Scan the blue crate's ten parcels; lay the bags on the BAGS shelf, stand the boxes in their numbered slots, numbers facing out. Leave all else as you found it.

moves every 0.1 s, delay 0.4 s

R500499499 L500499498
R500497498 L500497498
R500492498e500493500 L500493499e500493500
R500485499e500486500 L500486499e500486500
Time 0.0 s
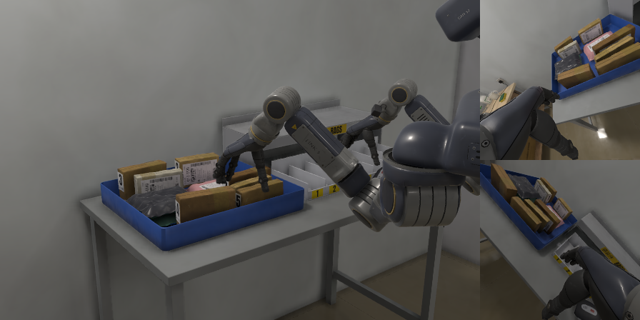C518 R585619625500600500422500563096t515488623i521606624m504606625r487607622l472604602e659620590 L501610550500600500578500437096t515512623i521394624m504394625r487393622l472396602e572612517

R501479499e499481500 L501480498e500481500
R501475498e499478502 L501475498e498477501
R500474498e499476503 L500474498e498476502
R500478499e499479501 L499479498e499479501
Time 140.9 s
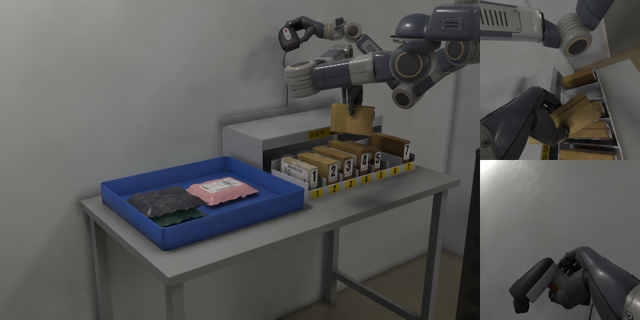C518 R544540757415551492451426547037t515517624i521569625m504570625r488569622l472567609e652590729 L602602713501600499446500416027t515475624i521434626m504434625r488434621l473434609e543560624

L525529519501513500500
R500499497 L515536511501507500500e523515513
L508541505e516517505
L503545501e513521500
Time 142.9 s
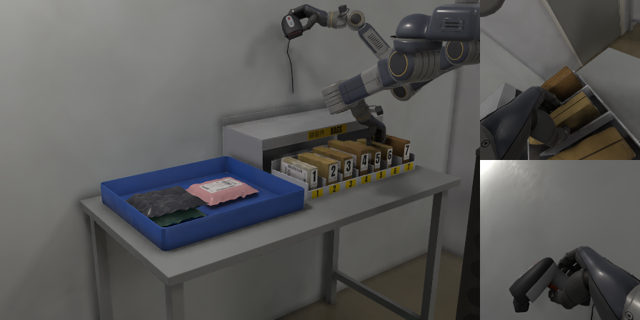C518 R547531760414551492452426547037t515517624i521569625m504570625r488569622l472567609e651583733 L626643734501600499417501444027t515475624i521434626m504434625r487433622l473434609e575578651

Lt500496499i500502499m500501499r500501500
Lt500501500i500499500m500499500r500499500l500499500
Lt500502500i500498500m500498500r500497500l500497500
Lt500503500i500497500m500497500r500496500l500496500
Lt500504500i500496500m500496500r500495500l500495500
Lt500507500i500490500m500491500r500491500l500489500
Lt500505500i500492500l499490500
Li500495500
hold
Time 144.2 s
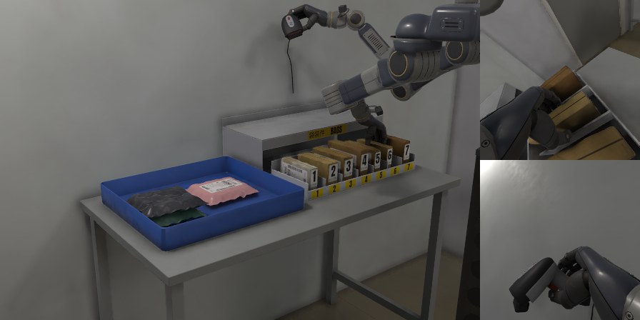C518 R547531760414551492452426547037t515517624i521569625m504570625r488569622l472567609e651583733 L626643734501600499417501444047t515484624i521422626m504423625r487422622l473421609e575578651

R533487468498497490500 L501456497
R536492463498497488500t500529492m500492497 L501451498e490477504
R535500464498498486500 L501453498e492476505
R527505472498500487500 L500463498e495481505
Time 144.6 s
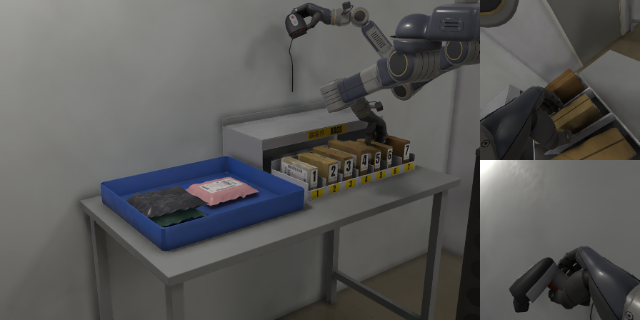C518 R550530757416553490449428548037t515517624i521569625m504570625r488569622l472567609e652583734 L626639734501600499417501444047t515484624i521422626m504422625r487422622l473420609e574577651

R518506481499500491500 L500476499
R509504490499500495500 L500488499
hold
hold
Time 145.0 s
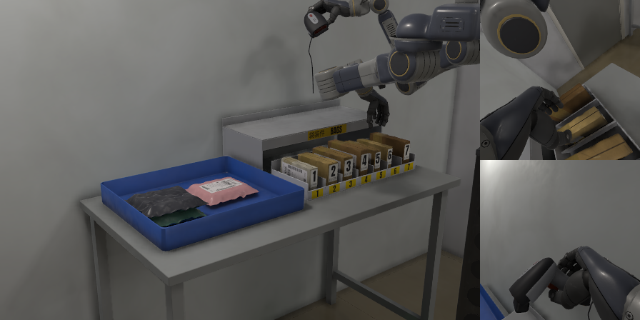C518 R565528743427567486436440548037t515517624i521569625m504570625r488569622l472567609e656579738 L626619733501600499417501444047t515484624i521422626m504422625r487422622l473420609e569568652

hold
hold
hold
L499500497
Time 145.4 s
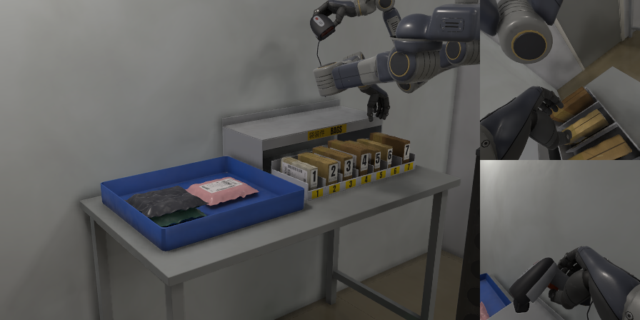C518 R570530739432572486432446550037t515517624i521569625m504570625r488569622l472567609e658577739 L626613734501600499417501444047t515484624i521422626m504422625r487422622l473420609e568564653

hold
hold
hold
hold
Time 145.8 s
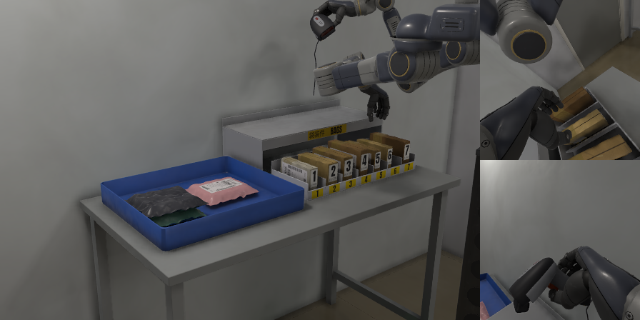C518 R570530739433572485432446549037t515517624i521569625m504570625r488569622l472567609e658577739 L626613734501600499417501444047t515484624i521422626m504422625r487422622l473420609e568564653

B501500498
B508502490
B520505478
B532507465
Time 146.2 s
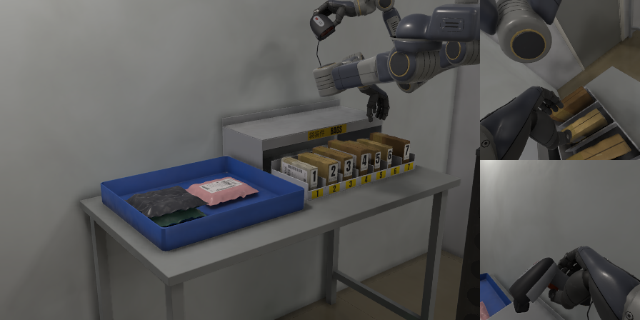C518 R570530739433572485432446549037t515517624i521569625m504570625r488569622l472567609e658577739 L625613733501600499417501444047t515484624i521422626m504422625r487422622l473420609e568565652

L496501501 B540509456
B543510451
B543509451
B539508455
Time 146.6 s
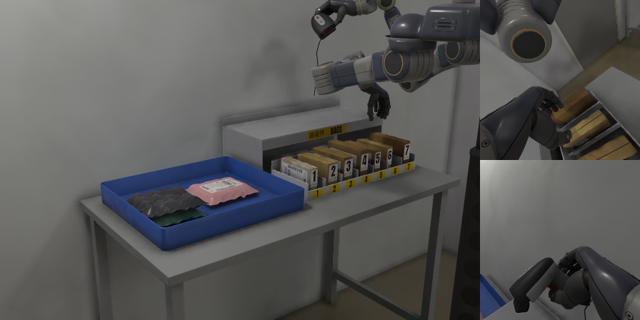C518 R572529744432572489434446552037t515517624i521569625m504570625r488569622l472567609e658577741 L627613737501600499415500448047t515484624i521422626m504422625r487422622l473420609e565565657

B532507463
B521505475
B509502489
R501498495
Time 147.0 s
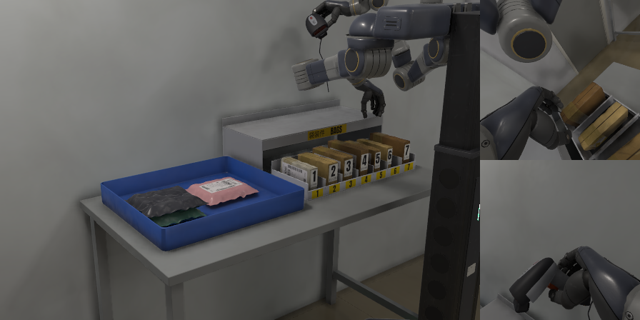C518 R572530767431573498442447562037t515517624i521569625m504570625r488569622l472567609e658577749 L625614751501600499408501461047t515484624i521422626m504422625r487422622l473420609e555565679

hold
hold
hold
R497501502500500499500
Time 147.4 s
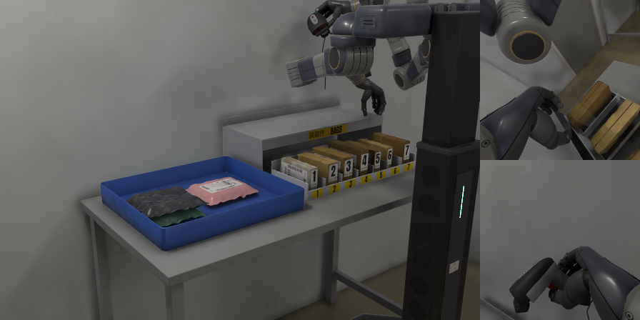C518 R575530776431572503446446565037t515517624i521569625m504570625r488569622l472567609e660577753 L627613756501600498406501467047t515484624i521422626m504422625r487422622l473420609e551564692

hold
hold
hold
hold
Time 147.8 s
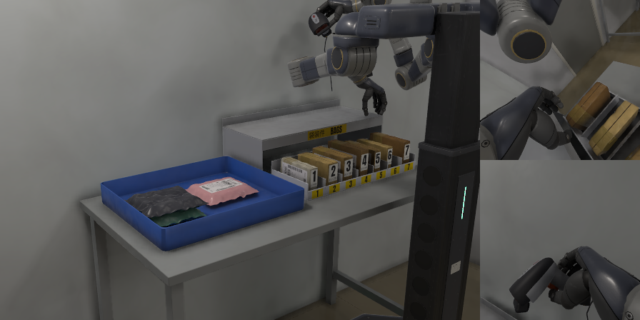C518 R576530775431572503446446565037t515517624i521569625m504570625r488569622l472567609e660577753 L628613755501600499406500467047t515484624i521422626m504422625r487422622l473420609e551565692

hold
L490498493t500504500i500496500m500496500r500496500l500496500
L479496486500499501500t500512500i500488500m500488500r500487500l500488499
L466493478500497501500t500520500i500480500m500480500r500483500l500482496
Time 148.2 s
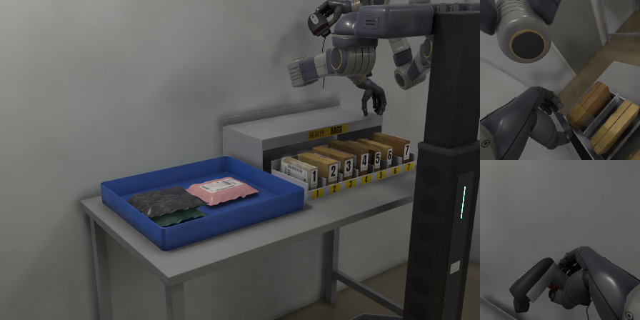C518 R575530775431573503446446565037t515517624i521569625m504570625r488569622l472567609e660577753 L627613756501600499406501467047t515484624i521422626m504422625r487422622l473420609e551565692

L457490471499497501500t500522500i500477499m500477500r500476500l499481493e459499476
L451490469499497502500t500517499i500484498m500483500e457497471
R498499497 L451490469499497502500e460498468
R492502493501500500500 L451490468499497502500l500498499e463498465
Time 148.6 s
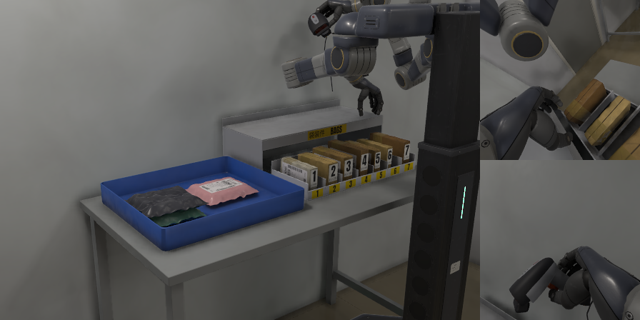C518 R575530775431573503446446565037t515517624i521569625m504570625r488569622l472567609e660577753 L621612752500600499406500466062t515491624i521414626m504415626r487414622l472412609e546565690

R482504486502501500500 L451490468499497502500e467498463
R468508478504501500500 L451491468499497502500e471499461
R457512471506501501500 L451492469499497502500e474500459
R453515468506502501500 L450494469498498502500e478500459
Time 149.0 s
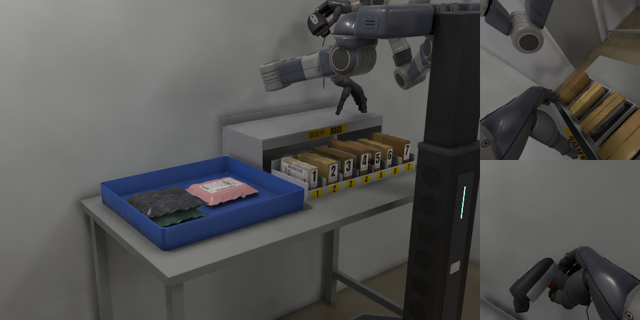C518 R574530775431573503446446565037t515517624i521569625m504570625r488569622l472567609e660577753 L600608739498600498408498461096t515512623i521395624m504394626r487393622l472396602e527565677

R453517468506502501500 L451495468498498502500e481499457
R455518469506502501500 L452496469499497502500e484499455
R456519470506502501500 L452497469499497502500e488500455
R457520471506502501500 L452498469499497502500e492501456
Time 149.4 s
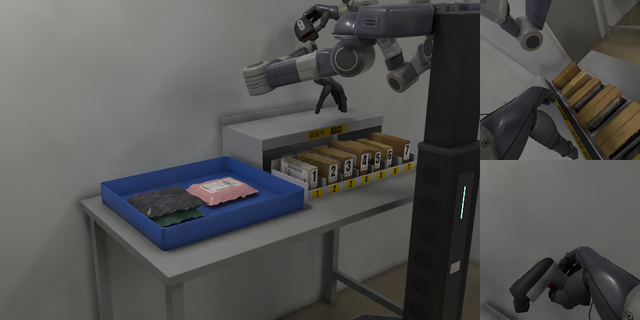C518 R559535765431572509447442562037t515517624i521569625m504570625r488569622l472567609e653579752 L579604726496600497410495457096t515512623i521394624m504394626r487393622l472396602e514565659

R458522471506502501500 L452500470499497502500e496501459
R458524472506501501500 L452502470498497502500e498500459
R459525473506501501500 L452503470498497503500e500499462
R460527473505502501500 L452504470499497503500e503501465
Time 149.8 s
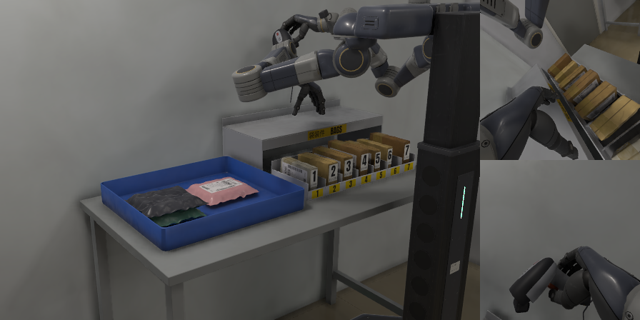C518 R539543752431570518450436558037t515517624i521569625m504570625r488569622l472567609e640582747 L557603712493600496412492453096t515512623i521394624m504394626r487393622l472396602e506565638

R460527473506502501500 L453504470499497502500e505502468
R461529473506502501500 L453505470499497502500e505499472
R462531474506502501500 L453507470499497502500e505498475
R462532475506501502500 L454507471498497502500e505498479
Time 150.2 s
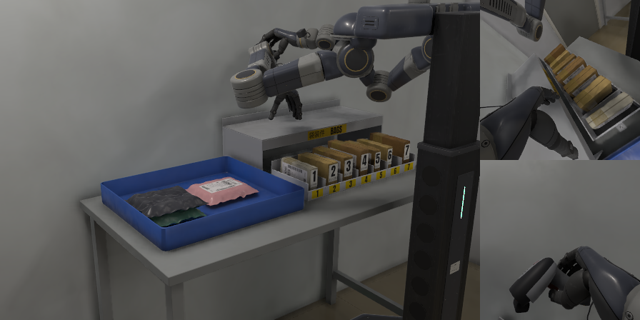C518 R519555740430567525452430553037t515517624i521569625m504570625r488569622l472567609e629585739 L535604699490599494415488449096t515512623i521394624m504394626r487393622l472396602e505565619

R463532475506501502500 L455508472498497502500e505498483
R464533476505502501500 L460513475499497503500e505501487
R466532477505502501500 L468520479499498502500e504504492
R474525482505501501500 L478528485499499501500
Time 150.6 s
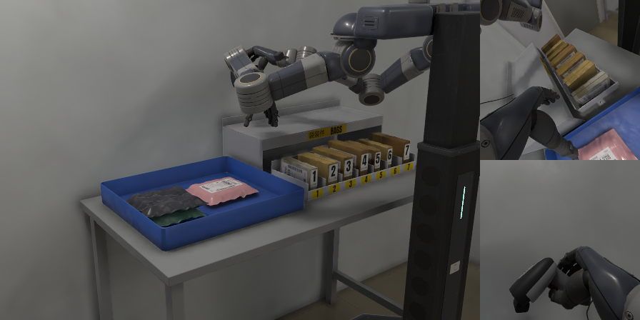C518 R501568729431564533454425548037t515517624i521569625m504570625r488569622l472567609e618587729 L513607685489599492417486445096t515512623i521394624m504394626r487393622l472396602e508566605

R483516489503501501500 L487535491
R493507496 L495541496500499501500
R500500499 L500543499e506518503
Rt501529493i500486496m500493498r500494498 L502535500500500501500e504512504
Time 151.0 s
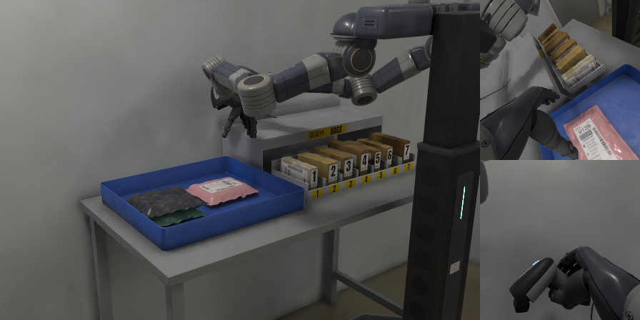C518 R486582720430560539456421543037t515517624i521569625m504570625r488569622l472567609e607584717 L498613676487599491420484443096t515512623i521394624m504394626r487393622l472396602e510566599

L502523500
L501511499
L501503499
hold
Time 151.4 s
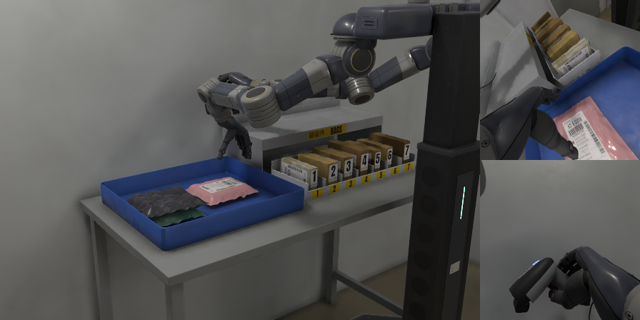C518 R481586716430559541457420541037t515517624i521569625m504570625r488569622l472567609e603582712 L493631673487599490421483442096t515512623i521394624m504394626r487393622l472396602e513574599

hold
hold
hold
L502498500
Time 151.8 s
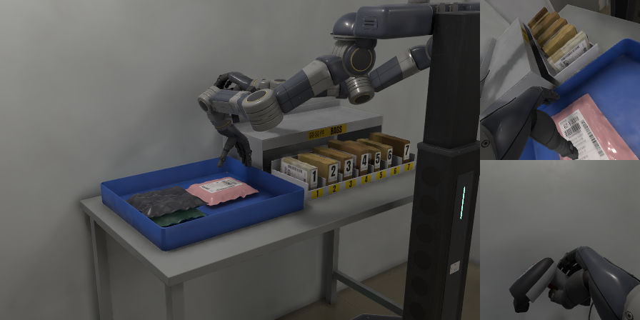C518 R481586716430559541457420541037t515517624i521569625m504570625r487569622l472567609e603582712 L493638673486599490420483442096t515512623i521394624m504394626r487393622l472396602e514576600

R504498501 L503498501
R504498502
hold
hold
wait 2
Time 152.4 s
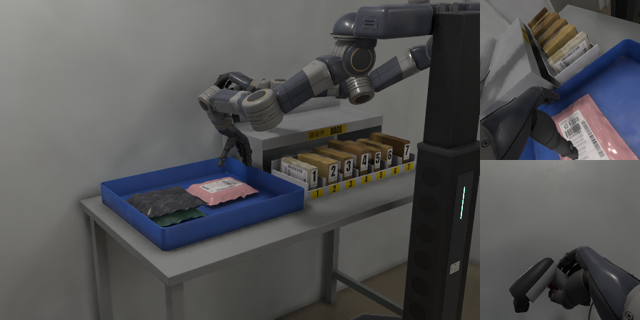C518 R481586717430559541457420541037t515517624i521569625m504570625r487569622l472567609e604582712 L493637673486599490420483442096t515512623i521394624m504394626r487393622l472396602e514576600

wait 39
Rt500529493r500495499
hold
hold
hold
hold
hold
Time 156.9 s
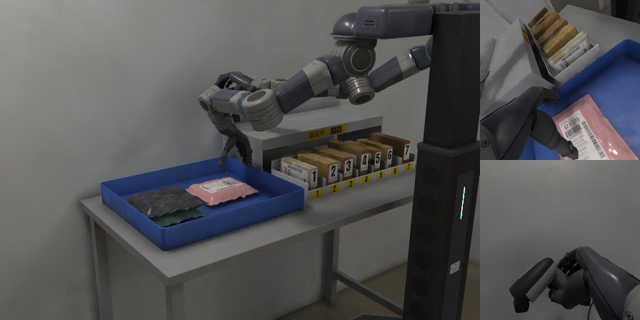C518 R481586717430559541457420541037t515517624i521569625m504570625r487569622l472567609e604582712 L494637673486599490420483442096t515512623i521394624m504394626r487393622l472396602e514576600

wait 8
L501507500
L500516500500499500500
L499527500500498500500
L498534500500498500500
L499532500e503511509
L500525500500499501500e502508507
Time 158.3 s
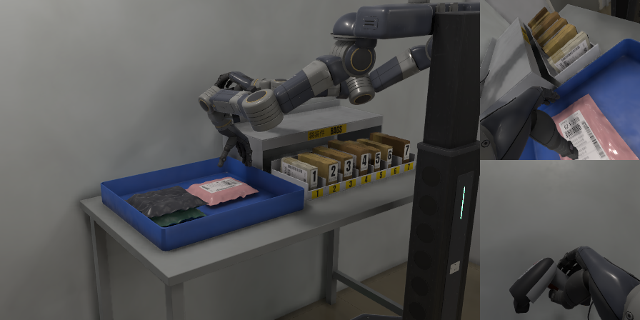C518 R482586717430559541457420541037t515517624i521569625m504570625r487569622l472567609e604582712 L494639673486598490420483442096t515512623i521394624m504394626r487393622l472396602e514577600

L501517500e502506505
L502510500t500491501i500508501m500504499r500504500l500503502
L501504500i500509501r500505500
Lt500491501i500508501m500505500
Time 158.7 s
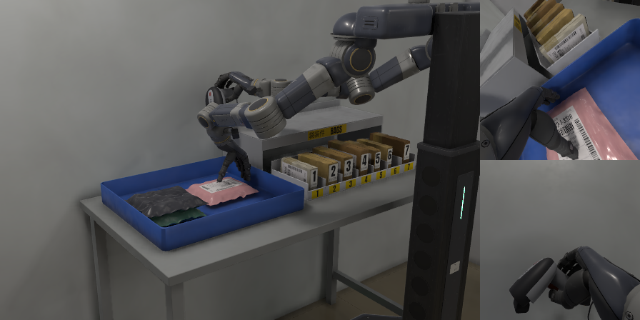C518 R481586717430559541457420541037t515517624i521569625m504570625r487569622l472567609e604582712 L492652674487599489422483440096t515512623i521394624m504394626r487393622l472396602e516582603

Lt500491501i500507500m500506500r500504500l500503502
Lt500492501i500507501m500506501r500504500l500504502
Lt500492500i500506500m500506500r500504500
Li500506500m500506500r500504500
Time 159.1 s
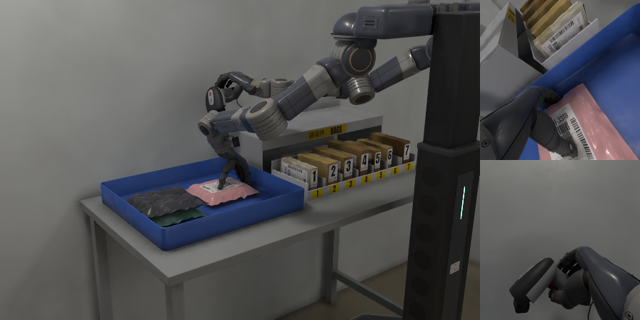C518 R482586717430559541457420541037t515517624i521569625m504570625r487569622l472567609e604582712 L492657674486598489422482439095t515508623i521401625m504397625r487397622l472398603e517584604

Lt500498500m500505500r500505500l500502501
Li500506500m500505500r500505500
Li500506500m500505500r500505500l500502501
Li500506500m500505500r500505500l500504502
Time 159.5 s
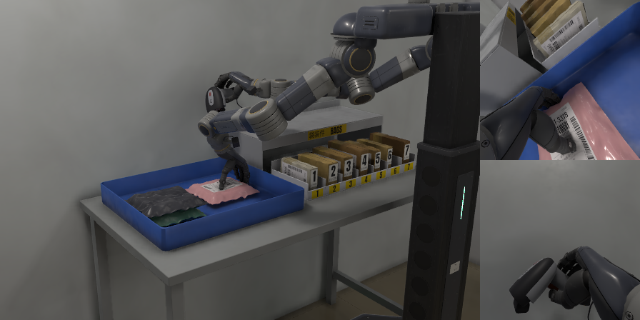C518 R481586717430559541457420541037t515517624i521569625m504570625r487569622l472567609e604582712 L492658674486598489422482439082t515502624i521407625m504403625r487401622l472402606e517584604

Li500506500m500505500r500505500
Li500506500m500505500r500505500l501504502
Li500506500m500505500r500505500l501504501
Li500506500m500505500r500505500l500505501
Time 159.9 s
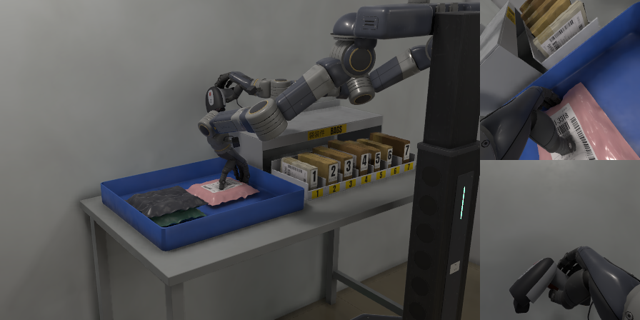C518 R482586717430559541457420541037t515517624i521569625m504570625r487569622l472567609e604582712 L492658674486598489422482440077t515503624i521413625m504409625r488405622l472404607e517584604

Lm500505500r500505500l500504500
Li500505500m500505500r500505500
Li500505500m500505500r500505500l499499499
Li500505500m500505500r500505500l499498499
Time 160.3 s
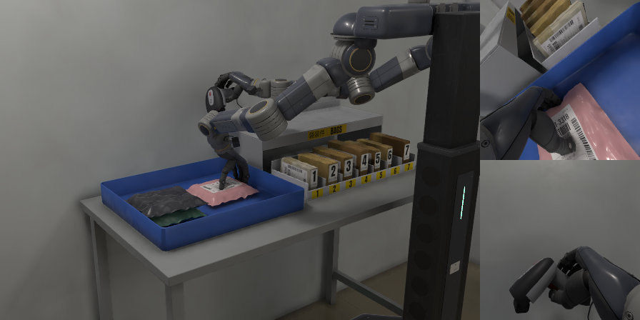C518 R482586717430559541457420541037t515517624i521569625m504570625r487569622l472567609e604582712 L492658674486598489422482440071t515503624i521418625m504415625r488411621l473410609e517584604

Li500505500m500505500r500505500l499497498
Li500505500m500505500r500505500l499497498
Li500505500m500505500r500505500l499492498
Li500505500m500505500r500505500
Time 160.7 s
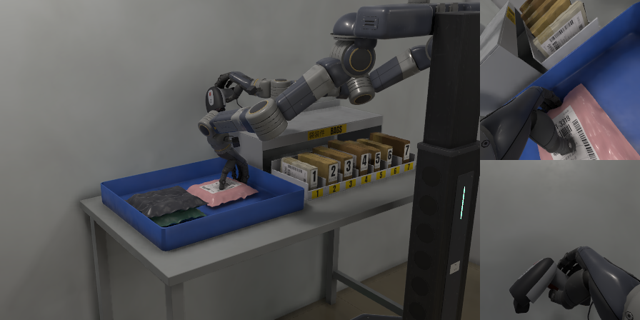C518 R482586717430559541457420541037t515517624i521569625m504570625r487569622l472567609e604582712 L492658674486598489422482440066t515502624i521422625m504421625r488417622l474417611e517584604

Li500505500m500505500r500505500
Li500505500m500505500r500505500
Li500506500m500505500r500505500
Li500506500m500506500r500505500
